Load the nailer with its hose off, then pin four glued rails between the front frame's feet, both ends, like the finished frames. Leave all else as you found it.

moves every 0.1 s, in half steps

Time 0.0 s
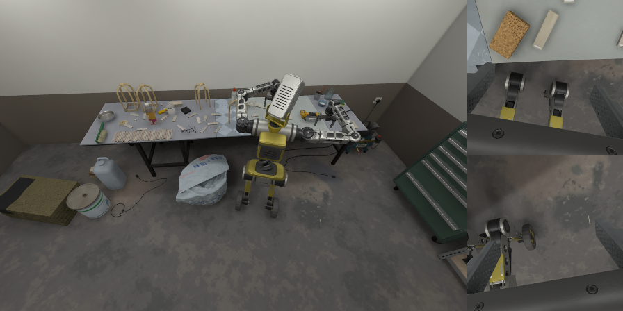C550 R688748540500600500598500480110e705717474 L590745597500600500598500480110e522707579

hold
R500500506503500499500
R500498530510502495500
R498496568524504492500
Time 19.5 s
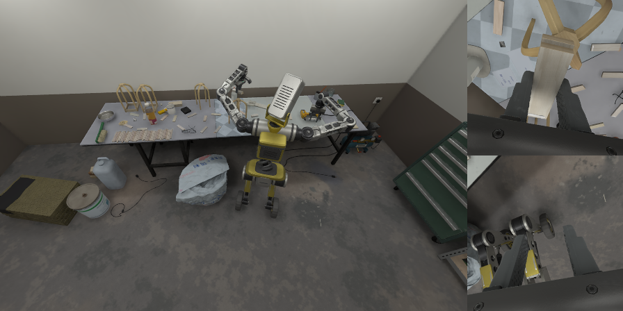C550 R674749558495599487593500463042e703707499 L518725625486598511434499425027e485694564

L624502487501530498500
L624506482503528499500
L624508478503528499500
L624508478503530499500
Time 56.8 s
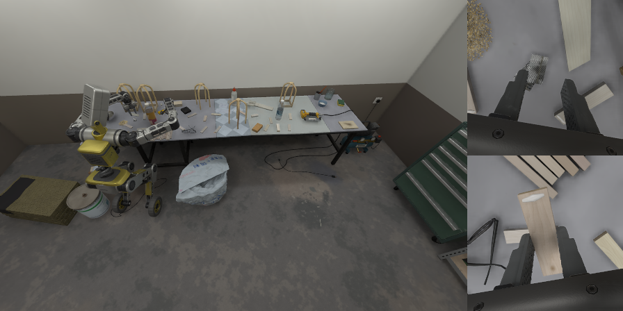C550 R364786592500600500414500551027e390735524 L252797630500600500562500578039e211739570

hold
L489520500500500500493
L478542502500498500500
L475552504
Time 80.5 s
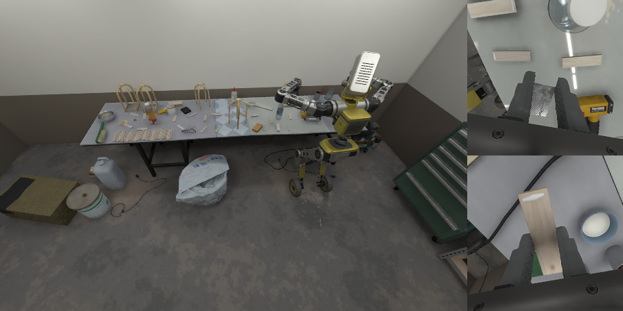C550 R781750671500600500403500525027e824699613 L641755628500600500538500593024e597700570

R477510487500498500508 L493512478500492500500
R450522473 L484522456500482500500
R426534458500496500500 L478532438500476500500
R410542449500494500500 L474536433500474500500
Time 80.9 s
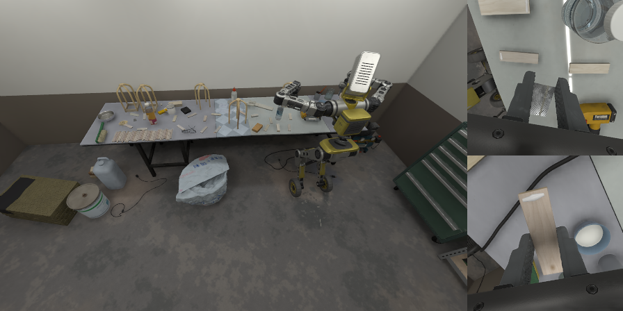C550 R772755666500600500403500524028e823701614 L638760620500600500528500596024e594702563

R401548444500494500500e469506527 L471540434500474500500
R398548443500494500508 L469544439500476500500
R398546443499494502500 L465548451498480499500
R400548442499494502500 L461552462498484499500
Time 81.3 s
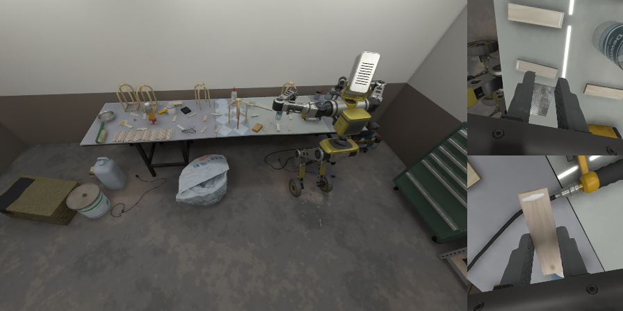C550 R751765653500600501402500519028e815703621 L631769607500600500510500599024e590706548

R400548442500494500500 L458556474500490500500
R398548443500494500500 L455556483500494500500
R398548443500494500500e417522535 L454556491
R399548443499494502500e410524530 L455556496500498500500
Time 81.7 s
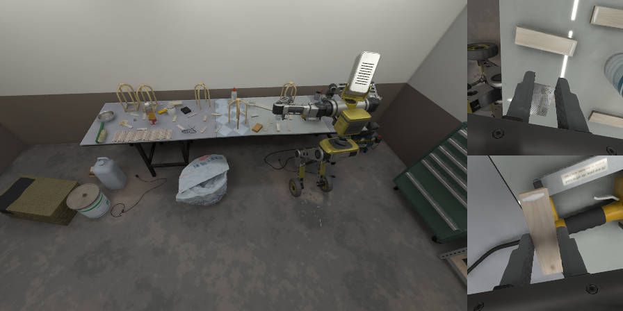C550 R729776641500600501401500515028e799708629 L622781603500600500505500600024e590708541

R399548443499494502500e406528525 L458554499
R398548443500494500500e401528519 L457554501
R398548443500494500500 L463552501
R398546443500494500500 L472546500
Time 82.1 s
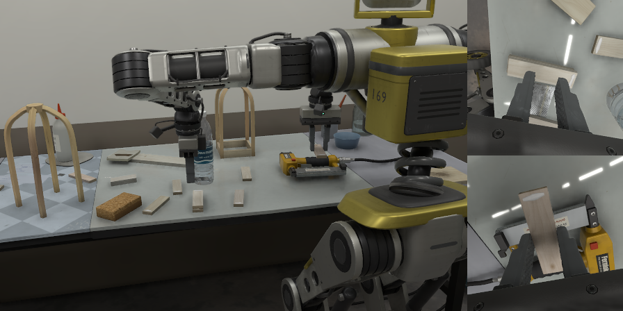C519 R559612574500600500400500500028e628541586 L468619540501600500494500600024e451537475

R405548434499494502500 L485542499
R406548432499494502500 L491538500
R407546435500494500500 L496534500
R414544440500494500500 L500530500
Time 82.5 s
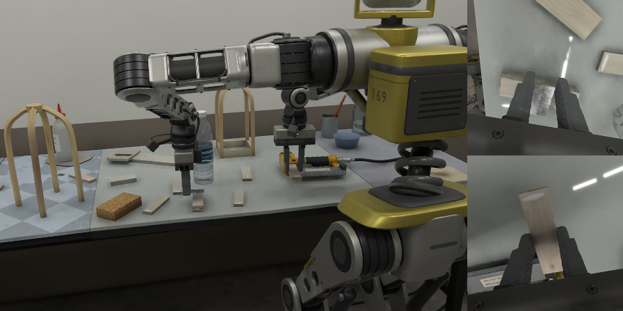C519 R539623559501600500400501496028e606550579 L466628540500600500494500600024e451538478

R437544456 L502524501
R464546474501498503500e460522472 L500516500
R483542489 L500506500
R495534497 L500502500500500500509
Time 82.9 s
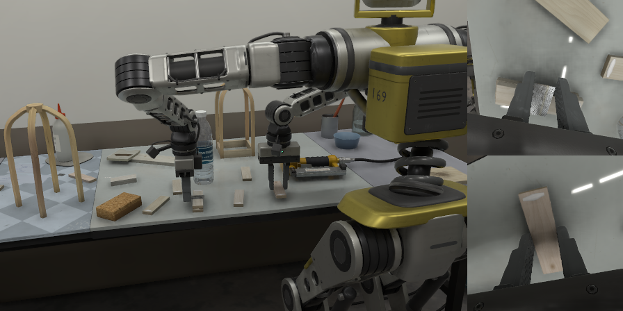C519 R529632553500600500400500494028e595556572 L466632540500600500494500600024e451539479

R500520500
R502508501
L500500500
R502508501500500500514
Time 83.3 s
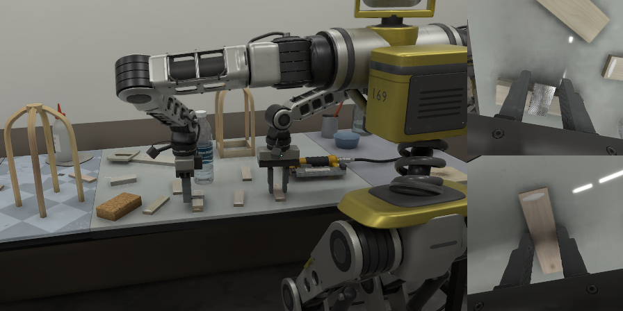C519 R529634553500600500400500494028e595557572 L466632539500600500494500600033e451539480

hold
hold
hold
L500496500
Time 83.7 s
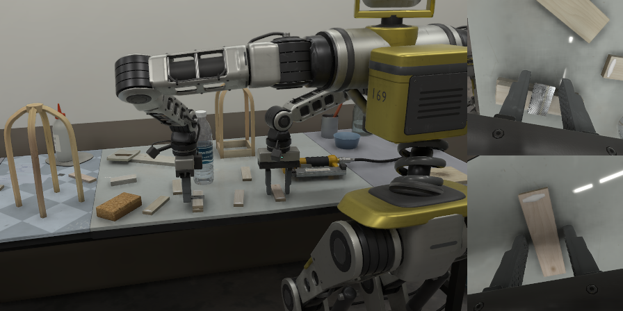C519 R529635553500600500400500494042e595557571 L466632539500600500494500600033e451539479

L500482500
R500494500500500500518 L503464499500498500540
R504472502500502500500 L517452502500484500540
R511446510499508502500 L538450503500468500533
